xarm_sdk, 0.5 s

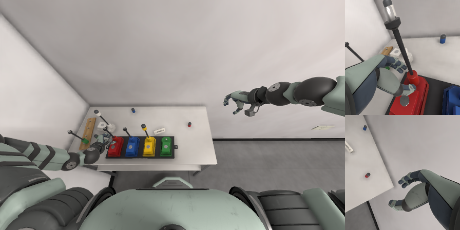R 449 -270 1131, 0 0 -100, 91 42 0, 43, tips 13 11 104, 20 67 106, 6 67 105, -8 34 55. L 396 375 884, 38 -32 -87, -65 -76 0, 41, tips 13 -12 104, 20 -66 105, 5 -67 105, -8 -34 55. Base. Head 0 56. Camera 124 1 1556, 56 0 -83, 0 -100 0
right.set_servo_cartesian([449.4, -270.0, 1131.4, 179.8, -0.2, 114.7])
right.set_gripper_position(458)
right.move_thumb(12.9, 11.0, 104.3)
right.move_index(20.0, 67.2, 105.6)
right.move_middle(5.6, 66.9, 105.1)
right.move_ring(-8.1, 33.5, 55.5)
left.set_servo_cartesian([395.6, 374.6, 884.2, -179.9, -29.7, -40.3])
left.set_gripper_position(437)
left.move_thumb(12.8, -12.2, 104.3)
left.move_index(20.2, -66.1, 105.4)
left.move_middle(5.2, -66.5, 105.0)
left.move_ring(-8.1, -34.0, 55.3)
base.move(0.0, 0.0, 0.0)
head.move(-0.1, 56.0)

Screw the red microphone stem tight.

right.set_servo_cartesian([449.8, -270.7, 1131.1, 179.8, -0.3, 114.7])
right.set_gripper_position(461)
right.move_thumb(13.1, 10.9, 104.2)
right.move_index(20.1, 67.4, 105.6)
right.move_middle(5.5, 66.9, 105.1)
right.move_ring(-8.1, 33.5, 55.6)
left.set_servo_cartesian([402.3, 368.5, 874.8, -179.7, -29.8, -40.6])
left.set_gripper_position(428)
left.move_thumb(12.8, -13.2, 104.3)
left.move_index(20.2, -65.1, 105.4)
left.move_middle(5.2, -66.6, 105.0)
left.move_ring(-8.1, -34.2, 54.7)
base.move(-0.1, 0.1, 0.0)
